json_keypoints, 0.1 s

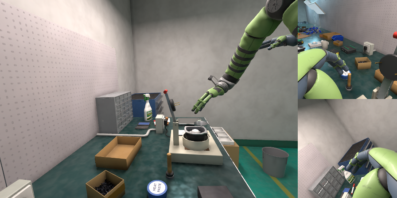R 459 -52 542, 54 77 -34, 84 -54 10, 118, tips 15 -28 141, 23 110 144, 6 110 144. L 600 258 252, 44 41 -80, 44 -88 -21, 118, tips 15 28 141, 23 -110 144, 6 -110 144. Camera 146 852 434, 83 -54 -16, -55 -83 -6
{"right": {"points": [394.7, -144.6, 583.3, 401.2, -14.8, 535.4, 516.9, -89.1, 549.2], "thumb": [15.1, -27.7, 140.8], "index": [23.2, 110.2, 143.8], "middle": [6.2, 110.4, 143.8]}, "left": {"points": [547.6, 208.7, 347.8, 630.0, 197.3, 237.1, 569.8, 318.1, 266.0], "thumb": [15.3, 27.7, 140.9], "index": [23.2, -110.0, 144.3], "middle": [6.0, -110.0, 144.1]}}

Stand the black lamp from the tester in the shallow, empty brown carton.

{"right": {"points": [394.7, -144.5, 583.3, 401.2, -14.8, 535.4, 516.9, -88.9, 549.3]}, "left": {"points": [533.1, 188.4, 317.4, 626.4, 185.3, 215.3, 545.0, 295.6, 230.7], "thumb": [15.1, 27.7, 140.3], "index": [23.2, -110.2, 144.3], "middle": [6.0, -110.2, 144.1]}}
